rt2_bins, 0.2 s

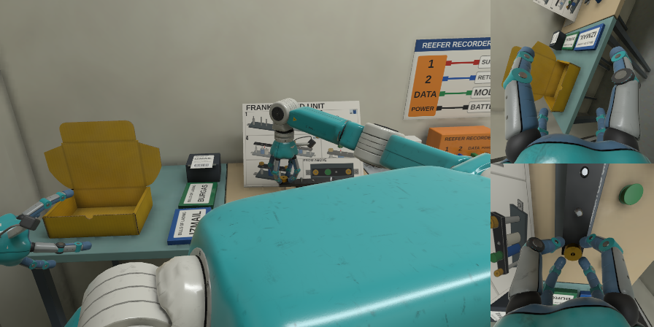R 620 -154 80, 0 0 -100, -58 81 0, 34, tips 0 -24 123, 24 0 123, 0 24 123, -24 0 123. L 373 426 182, 69 -62 -37, -71 -68 -19, 126, tips 0 73 123, 73 0 123, 0 -73 123, -73 0 123. Base. Camera -232 238 532, 88 -27 -40, -31 -95 -3

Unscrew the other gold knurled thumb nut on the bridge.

0 127 128 128 128 128 49 185 128 128 128 128 128 128 128 128 128 128 128 128 128 128 128 128 128 128 0 128 128 128 128 128 128 128 128 128 128 128 128 128 128 128
